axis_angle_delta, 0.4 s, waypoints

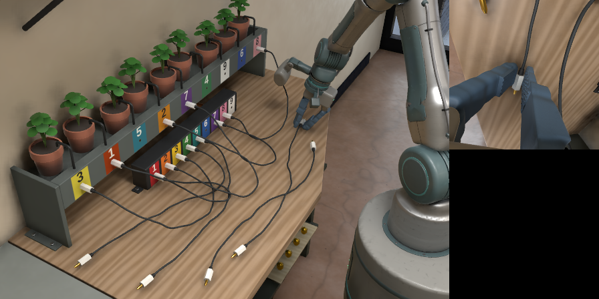R 450 -284 12, 28 2 -96, 96 7 28, 13. Base. Camera -8 1009 886, 39 -71 -58, -87 -49 1

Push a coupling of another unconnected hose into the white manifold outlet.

position: -0.1 0.1 0.4; rotation: 0.15 -0.35 0.92 1.6; gripper: 0.0
